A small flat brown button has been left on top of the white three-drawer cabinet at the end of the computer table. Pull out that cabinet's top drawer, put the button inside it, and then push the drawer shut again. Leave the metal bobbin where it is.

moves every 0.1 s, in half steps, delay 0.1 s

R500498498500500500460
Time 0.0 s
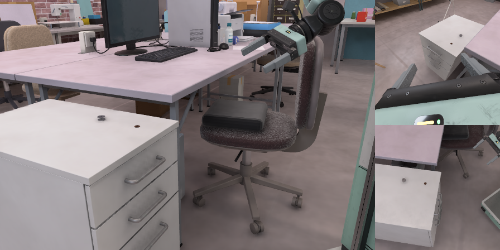C521 R544536468413545481467476591110e575433511

R495504495504500499460
R486514489509500498460
R468534478517498495500
R449552468526498493500
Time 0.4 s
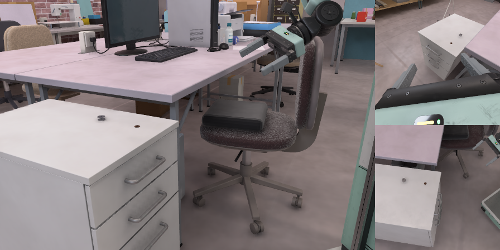C521 R542538466414547482467473590110e573434510

R436566461535498488500
R431570458539498487500
R429572458539496487460e393562439
R427572458539496487460
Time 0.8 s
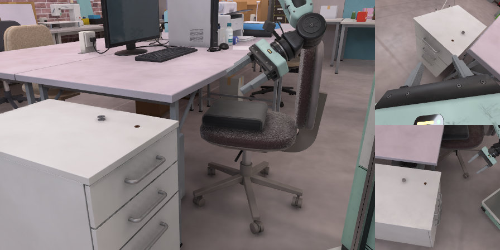C521 R529551459417556492463456582059e558445505

R427572458539498487470
R429570458539498487500
R431570458539498489500
R429570458541498489500
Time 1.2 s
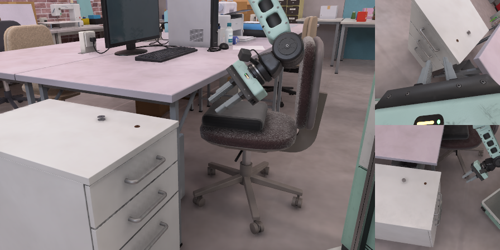C521 R515565452423563506456440567028e539456491

R427570458541498487500
R429570458539498487500
R428570460539498487500
R428570460539498487500
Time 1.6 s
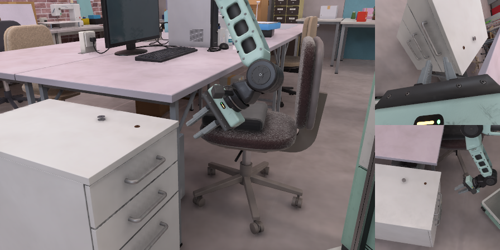C521 R500580444427565522450428548028e525467472

R426568470533498488500
R424570484526498491500
R435558500517498495500
R454542506
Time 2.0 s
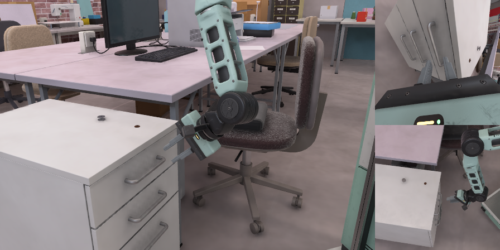C521 R485594439432564534444423532028e518477454

R476520508504500499500
R491508504
R498502502500500500500
R500500500
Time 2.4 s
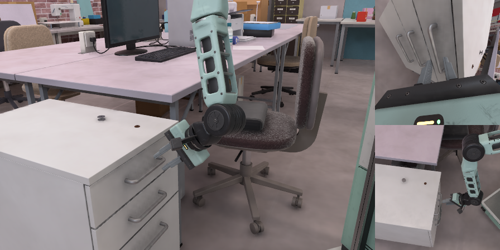C521 R481598440432564536443423529028e518481450

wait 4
R502496500
R502494500
hold
R502496498
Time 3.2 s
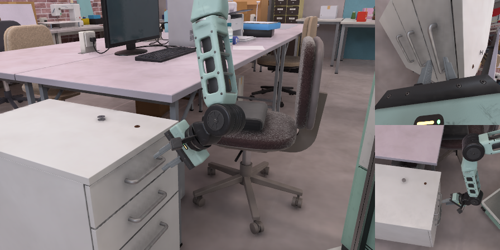C521 R481598440432564536443423530028e518481450

hold
R502498498
hold
R500502502
R495510505
R488520510
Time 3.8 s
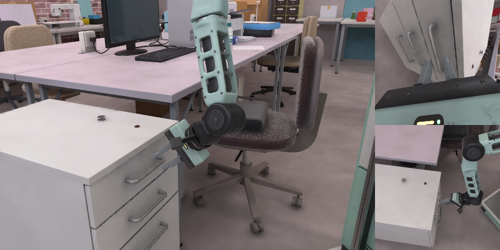C521 R481598440432564536443423530028e518481450

R479528516
R477530516
R477528516
R479520512
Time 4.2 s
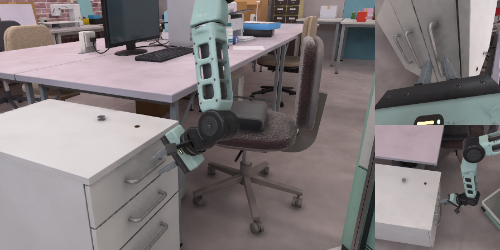C521 R477603443432564536443423530028e519485450

R482516509
R489508506
R496504501
hold
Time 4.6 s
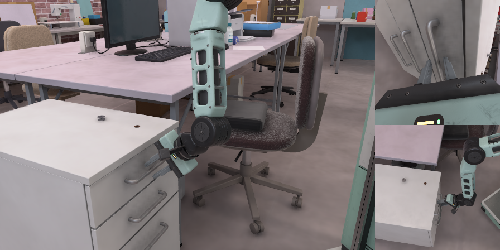C521 R473607445432564536443423530028e520488449

R502498498500500500472
hold
hold
hold
hold
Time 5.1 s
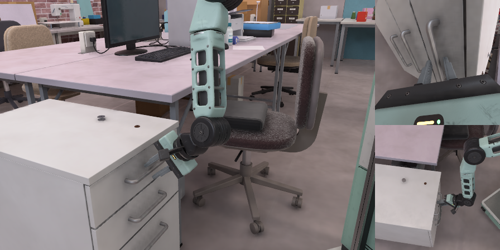C521 R473607445432564536443423530019e520489449

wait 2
R507500495
R516500493
R532500484
R552500473
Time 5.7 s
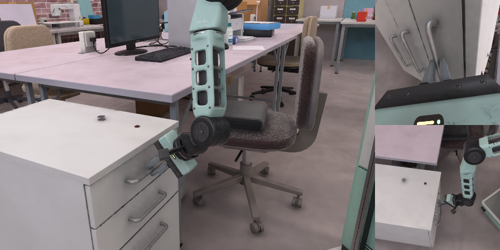C521 R473607445432564536444423530012e520488449

R568500464
R581500458
R588500454
R592500452
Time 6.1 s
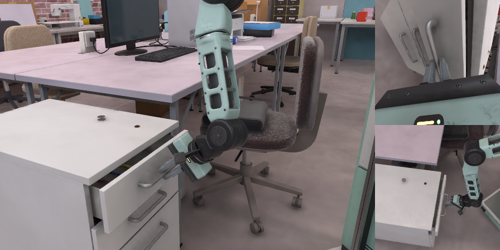C521 R484607439432563536444423529012e520490448

R592500452
R592500452e504524466
R590500452e499520443
R592500452e499522433
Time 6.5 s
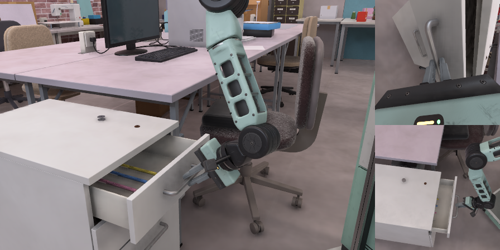C521 R501607431431563536444423529012e521495444

R586500455e499520429
R577500460e503520431
R561500469e501512439
R543500478e501508453
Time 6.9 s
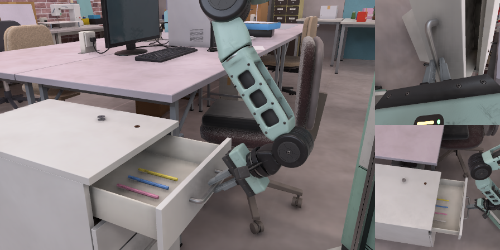C521 R516607422431563536444422529012e521498431

R525500486e500502469
R514500492
hold
hold
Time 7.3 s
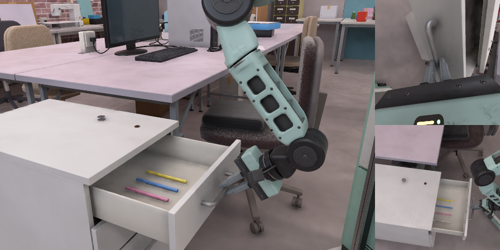C521 R521607420431563536444422529012e521499424

R502498500500500500500
hold
hold
hold
hold
R500498498500500500513
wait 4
R502498500
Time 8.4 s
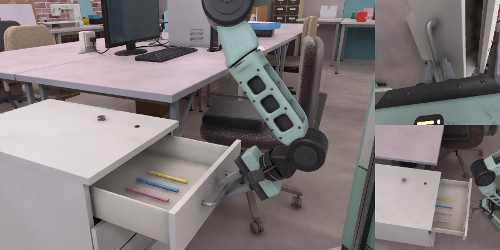C521 R521607420431563536444422529025e521499424

R509494498
R520486492500500498500
R525466486496504499500
R523438488489510504500
